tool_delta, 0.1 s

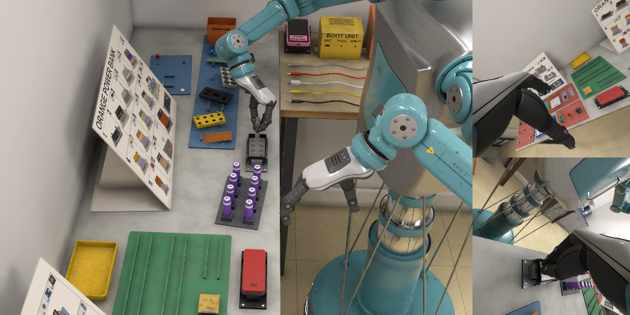R 72 1116 1352, -7 96 -27, 75 -13 -65, 0, tips 15 38 125, 22 48 125, 4 51 125. L 150 818 770, 0 100 0, 99 0 16, 96, tips 15 12 123, 21 -106 124, 4 -106 125. Base. Camera 1997, 1 67 74, 100 -1 0

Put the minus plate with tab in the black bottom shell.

R500500499500500500501t501497499i501509501m500505500 L500500500500500500500 B500500500
